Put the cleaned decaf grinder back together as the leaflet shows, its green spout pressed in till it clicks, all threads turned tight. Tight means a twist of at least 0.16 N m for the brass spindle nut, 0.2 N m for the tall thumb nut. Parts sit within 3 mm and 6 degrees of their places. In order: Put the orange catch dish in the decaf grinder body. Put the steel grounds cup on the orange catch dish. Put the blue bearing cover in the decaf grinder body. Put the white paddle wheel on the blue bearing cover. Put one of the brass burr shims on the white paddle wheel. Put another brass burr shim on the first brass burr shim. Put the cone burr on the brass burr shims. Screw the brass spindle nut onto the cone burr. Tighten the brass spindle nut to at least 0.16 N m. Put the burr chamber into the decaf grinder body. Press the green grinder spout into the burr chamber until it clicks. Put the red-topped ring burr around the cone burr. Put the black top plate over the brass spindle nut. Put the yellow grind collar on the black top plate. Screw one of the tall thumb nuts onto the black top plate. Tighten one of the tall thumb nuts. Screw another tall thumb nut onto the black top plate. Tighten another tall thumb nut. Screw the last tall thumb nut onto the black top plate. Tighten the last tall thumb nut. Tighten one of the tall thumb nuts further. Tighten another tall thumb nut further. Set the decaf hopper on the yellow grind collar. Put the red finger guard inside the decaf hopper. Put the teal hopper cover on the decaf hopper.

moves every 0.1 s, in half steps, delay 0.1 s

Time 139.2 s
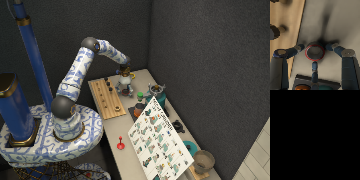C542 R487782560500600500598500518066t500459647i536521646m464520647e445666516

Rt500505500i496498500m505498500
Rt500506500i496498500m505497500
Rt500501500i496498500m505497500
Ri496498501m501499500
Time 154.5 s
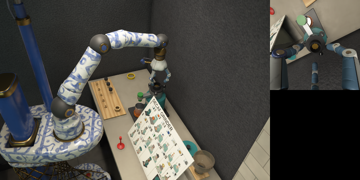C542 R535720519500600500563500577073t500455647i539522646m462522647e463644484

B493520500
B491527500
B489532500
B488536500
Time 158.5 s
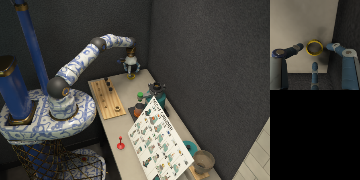C542 R496776608500600499516501599073t500455647i539522646m462522647e449685548

R503526499
R500526500
R500522500
R500518500
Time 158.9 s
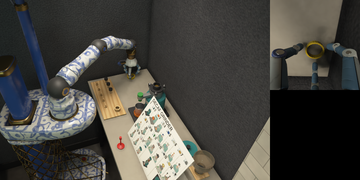C542 R496781608500600499516501599073t500455647i539522646m462522647e450688549

hold
R500502500
hold
hold
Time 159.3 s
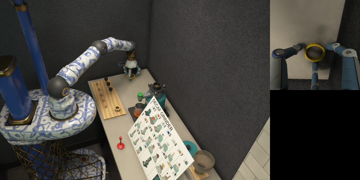C542 R496784608500600499516501599073t500455647i539522646m462522647e451690549

Rt500505500i496498500m504498500
hold
Rt500505500i496497500m504497500
Rt500505500i496497500m504497500
Rt500505500i496498500m504497500
Rt500505500i496498500m505498500
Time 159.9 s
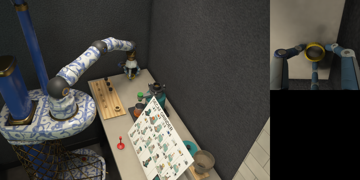C542 R496784608500600499516501599063t500461647i535520646m466520647e451690549

Rt500505500i496498500m505498500
Rt500501500i500499500m501500500
Rt500504499i495497499m506496498
Rt500508497i489493497m511493496
Rt500512496i485492495m514491495
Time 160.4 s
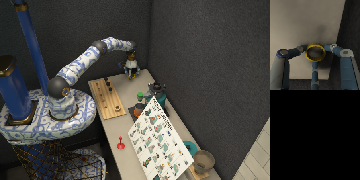C542 R496784608500600499516501599057t500465647i533519647m469518647e451690549

hold
R499488497
R499468497t500510497e490476501
R504442491500504500500i487492496
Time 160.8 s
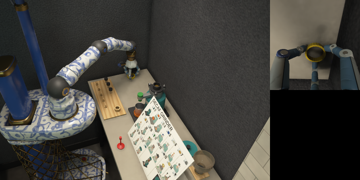C542 R496783608500600499516501599054t500466646i531518646m469517646e450689549

R509420479500506500500m514493496
R515408467500508500500
R520404456500510500500
R525410444500514500500
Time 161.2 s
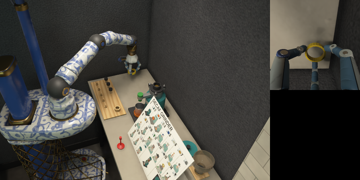C542 R498768604500600500520500598054t500466646i531518646m470517646e449676546

R527416437499514502500
R530420433499514502500
R532424430499514502500
R532428425497514501500
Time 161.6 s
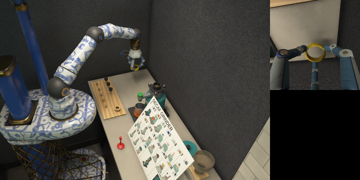C542 R503750591500600500529500596054t500466646i531518646m470517646e448661537

R533432424498514499500
R536436420500514500500
R537440419499514502500
R538442417499514502500e500472464
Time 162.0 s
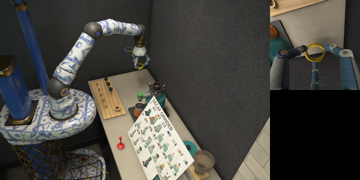C542 R510735575500600500539500592054t500466646i531518646m470517646e448650527

R537446414497514501500
R536450413498514499500
R539454411500514500500
R541456409500514500500
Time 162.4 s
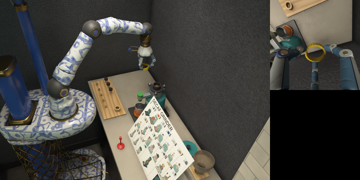C542 R518724557500600500548500588054t500466646i531518646m470517646e449644519

R541460409499514502500
R540468407497514501500
R541478405498514499500
R539494408500512500500
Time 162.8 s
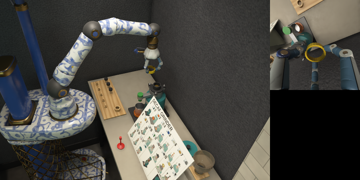C542 R527716538500600500557500582054t500466646i531518646m470517646e452642511

R536514416500510500500
R526532438
R514542468
R505536489
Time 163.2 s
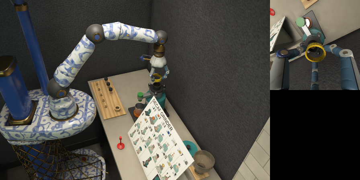C542 R534718521500600500563500578054t500466646i531518646m470517646e456642505

R501518498498502499500
hold
hold
hold
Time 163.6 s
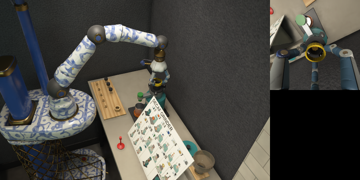C542 R535723520500600500563500578054t500466646i531518646m470517646e457643505

R501506498
R503514499
R503516499
R501514498
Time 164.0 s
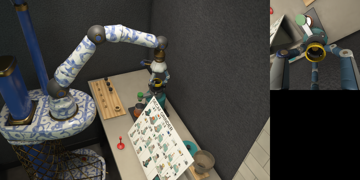C542 R535724520500600499563500578054t500466646i531518646m470517646e458644505

R498514499
R500514500
R500518500
R500520500
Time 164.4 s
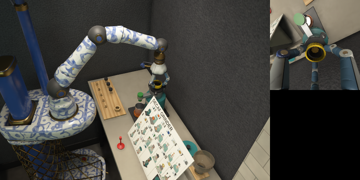C542 R535727519500600499563500578054t500466646i531518646m470517646e458644505

R498518499
R500512500i486493496
R500508500
R500508500
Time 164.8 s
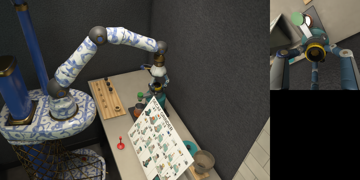C542 R535731519500600499563500578054t500466646i531518646m470517646e459645506

hold
hold
Rt500507498i489494497m511494497
R498498499t500502499i496498499m504498499e498502506
R498496499t500499500i501500500m499500500e498500506
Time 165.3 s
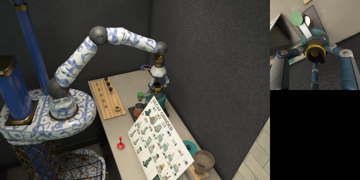C542 R535732519500600500563500577054t500466646i531518646m469517646e459645506

R500492500t500499500i501501500m499501500e499500502
R500486500t500498500i501501500m499501500e498496499
R500480500t500498500i502501500m498501500e497496498
R500474500t500494500i505503500m496503500e495494497
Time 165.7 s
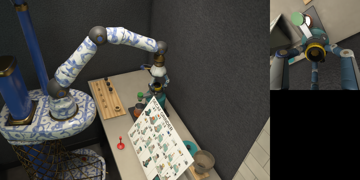C542 R535730519500600500563500577058t500464646i533519646m468518646e459645506

R498472499m496503500e495494497
R498480499i503501500e498496499
R500492500
hold
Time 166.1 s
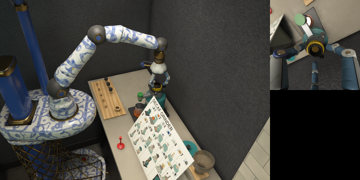C542 R535725519500600499563500578067t500459646i537522646m464521646e457644506

hold
R491480506t500502500i498499500m502499500
R477462516t500508500i493496500m507496500
R453464539t500511500i490494500m510494500
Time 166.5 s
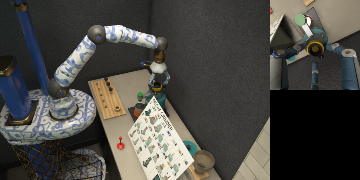C542 R535725519500600499563500578068t500458646i537521646m464521646e457643506

R432482556502498501500t500511500i490494500m510494500
R421500565t500501500i498499500m502499500
R418514566t500505499i494497498m506496498
R417524568500498500500t500503500i497499500m502499500
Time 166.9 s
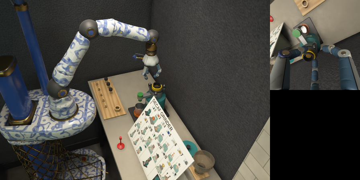C542 R522720530500600500562500578046t500469646i527516646m473515646e447637507

R417530568t500503499i497498499m504498499
R418534566t500505499i493496498m508496498
R419538564501498503500t500499501i502501501m499501501
R422540564t500502500i497498500m503498500
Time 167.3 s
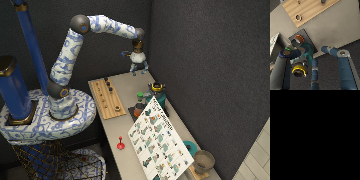C542 R504726544501600500562500579038t500472645i524514645m477513645e437633510

R423542562500498500500t500498501i502501502m496502502
R423544562m498501501
R423544562502498501500e472506532
R423546562502498501500e475510534
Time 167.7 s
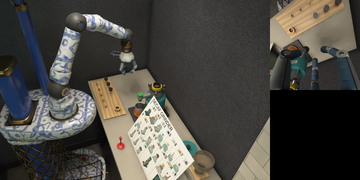C542 R488735557500600499561501579038t500472646i523514646m477513646e432633514

R423550562e480512535
R424552560502498501500e482516538
R427554560
R428556558500498500500
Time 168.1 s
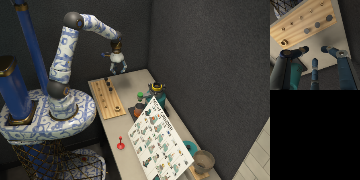C542 R471745570500600499560501580039t500472646i524514646m476514647e427636522

R429558556
R433560554503498499500
R440562547503498499500
R456556534502498501500
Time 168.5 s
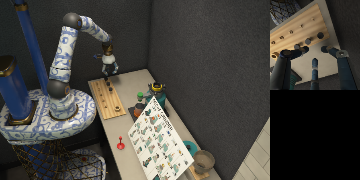C542 R457758582500600499559501581039t500472646i524514646m476514647e423642532

R475544520
R490524508
hold
hold
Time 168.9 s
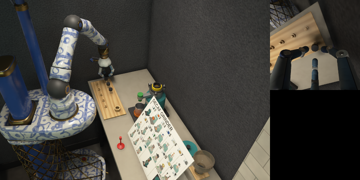C542 R450767587500600499559501581039t500472646i524514646m476514647e422647538

hold
R503512499
R504524498
R503528499
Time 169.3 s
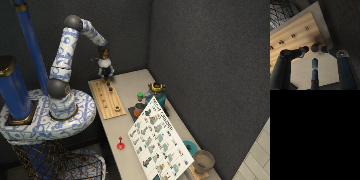C542 R450769587500600500558500581039t500472646i524514646m476514647e422647539

R501526498
R500524500
R500520500
R500512500
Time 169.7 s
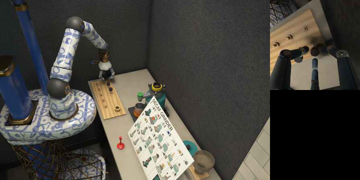C542 R451774587500600500558501581039t500472646i524514646m476514647e423651541

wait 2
Rt500502500i498499500m503498500
Rt500504500i496498500m504497500
Rm505497500
Rt500504500i496498500m505497500
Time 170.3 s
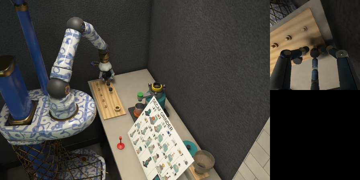C542 R451776587500600500559500581036t500474646i523513647m478513647e424651542

Rt500504500i496497500m505498500
Rt500504500i496497500m505497500
Rt500504500i496497500m505497500
Rt500499500i498499500m502499500
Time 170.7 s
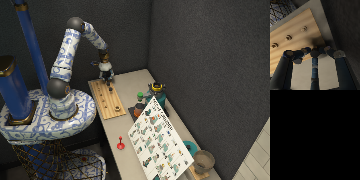C542 R451775587500600500559500581026t500478646i519511647m483510647e424651542

Rt500504498i494497497m506496496
Rt500509496i488493493m512493493
R501496498t500514494i483491490m516491490
R500480500i484491491
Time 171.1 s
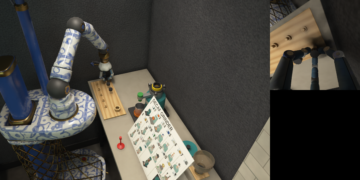C542 R451775587500600500559500581022t500479646i517509646m485508646e424651542

R501460498i485492492
R513444492500496500500m515492492
R528434480500490500500
R548430467498476499500
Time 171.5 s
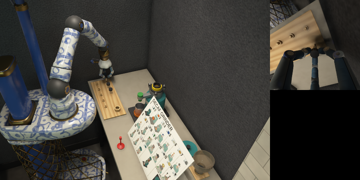C542 R452768587500600500558500582021t500480646i516509646m485509646e423647538

R561430459498464499500
R571434454499452502500
R574438453499444502500
R576440450497440501500e527480455
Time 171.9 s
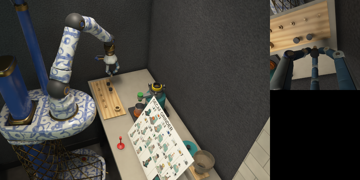C542 R464754579500600500536500593021t500480646i516509646m485509646e428639527

R575442449498440499500
R576446450498438499500
R579448449497438501500
R580448447497438501500
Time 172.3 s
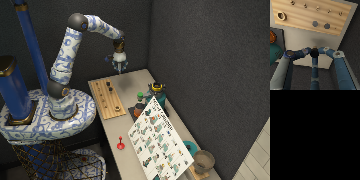C542 R480741568500600500492500600021t500480646i516509646m485509646e434635517

R578450446500438500500
R578452446500438500500i486491492m514491492
R580452447500438500500
R582454448498438499500
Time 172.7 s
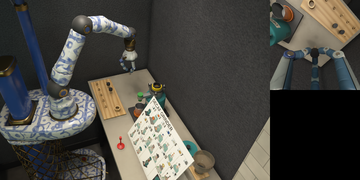C542 R497731557500600500449500586021t500480646i516509646m485509646e441634509

R581456446498438499500
R582458444497438501500
R582460444499438502500
R585464443500438500500
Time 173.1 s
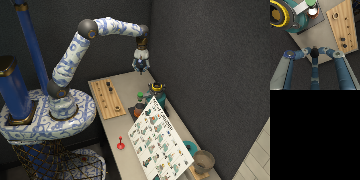C542 R514721546500600500416500555021t500480646i516509646m485508646e449636504

R584468445500438500500
R585474443500440500500e552538486
R586482442498444499500
R580500447498452499500
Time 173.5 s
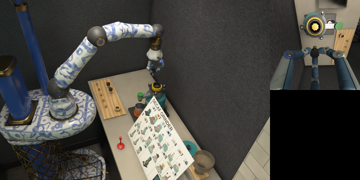C542 R532714534499600500401499513021t500480646i516509646m485508646e460643499

R569516454500464500500
R546532470501478498500
R520538487499490497500
R504526498499496497500
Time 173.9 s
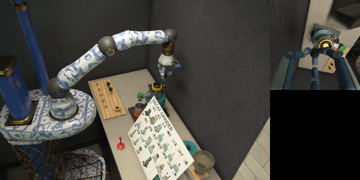C542 R546717525500600500401500486021t500480646i516509646m485508646e470654497

hold
R498500499500500500500
hold
Rm513491492
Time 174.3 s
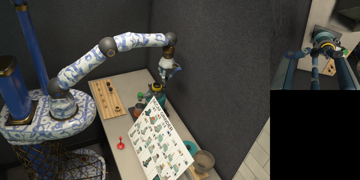C542 R547720524500600500401500484021t500480646i516509646m485508646e471654496

R500500500
R500504500
R499508502
R499510502
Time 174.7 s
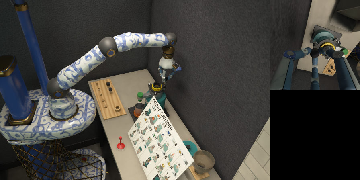C542 R547721524500600500401500484021t500480646i516509646m485508646e471654496

R500510500
R500510500
R500512500
R500510500
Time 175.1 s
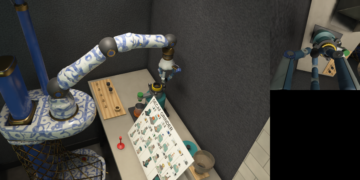C542 R547723524500600500401500484021t500480646i516509646m485508646e471654496

R500510500
hold
Rt500513494i487490493m513491493
hold
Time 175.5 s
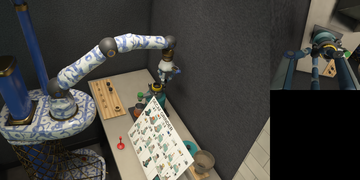C542 R547725524500600500401500484021t500480646i517510646m485509646e471654496

hold
R502500501500516500500t500518491i478486487m519486488
R502500501501536498500t500520489i476484484m522485485
R502500501501568498500m522484485
R502500501501596498500i475485483
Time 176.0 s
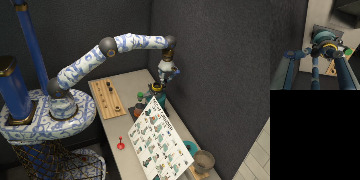C542 R547725524500600500400500496021t500481645i517509646m486509646e471654497

R502498501500612500500
R502498501500614500500m520483485
R500498500501614498500
R500498500501614498500
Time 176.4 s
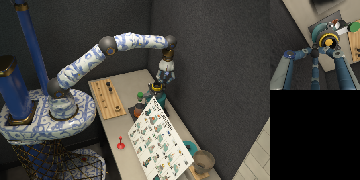C542 R547725524500600500425500566020t500481645i517508646m487509646e470655500

R500498500501614498500
R500498500500614500500
R498498499500614500500e493504524
R497498501501614498500i476487484
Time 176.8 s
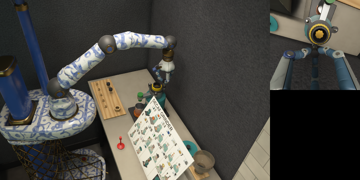C542 R547725524500600500498500600020t500480645i517508646m486508646e469655503

R497498501499614497500
R497498501501614498500
R497498501500614500500
R497498501500614500500
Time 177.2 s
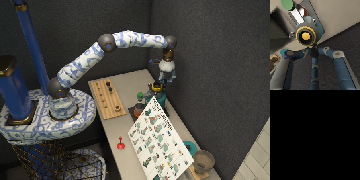C542 R547725524500600500573500569020t500480645i516509645m485508646e468656507

R498498503501614498500
R498496503501614498500
R498496503501614498500i477485485m522484485
R498496503501614498500
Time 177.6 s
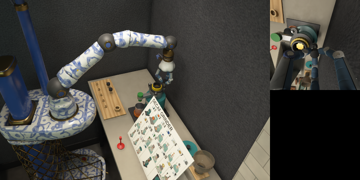C542 R547725524499600500600501492020t500481645i515509645m485508646e468657510

R498496503501614498500
R498496503501614498500e493508522
R497496505499612497500
R498496506499606497500
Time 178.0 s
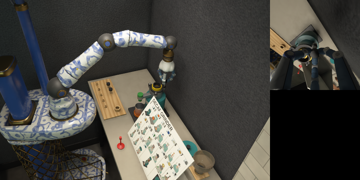C542 R547725524499600500561501421020t500481645i515509646m485508646e467658513

R499496504501568498500
R499496504501526498500m523483484
hold
hold
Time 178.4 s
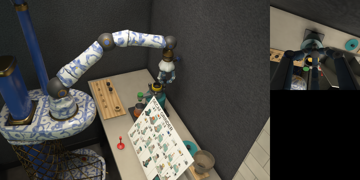C542 R547725524500600500515500401020t500481645i516510646m485509646e466659516

R500500500500500500500
hold
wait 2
R500500500500500500500
hold
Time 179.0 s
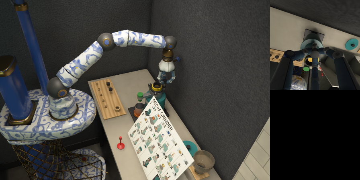C542 R547725524500600500514500401020t500481645i516509646m485508646e466659516

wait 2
Rt500519490i478485485m522485485
R501498503500492500500t500509496i489492494m511492494
R501496506500484500500t500499500i500500501m500500501
R499496504500474500500i501500500m499500500
R501498503500462500500t500498500i502500500m499501500
